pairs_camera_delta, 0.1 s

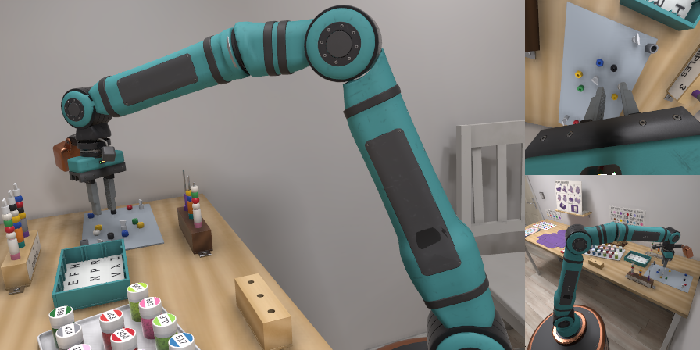R -356 72 1020, 6 97 25, -62 23 -75, 27. Base. Camera 379, -6 -97 -25

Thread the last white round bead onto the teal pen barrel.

position x=-22 y=+17 z=+8 rotation rx=+0.4 ry=+1.8 rz=+0.8 | base forward=+0 left=+0 turn_left=+0.0
